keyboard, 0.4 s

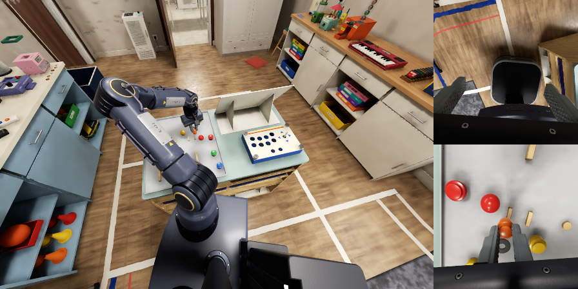R -131 667 547, -1 100 0, -86 0 -50, 17. L -465 378 -148, 0 100 0, 12 0 99, 110. Base. Head -83 57. Camera 754, 0 83 55, 100 0 0

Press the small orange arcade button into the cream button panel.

R> d84 r12 s42 x17
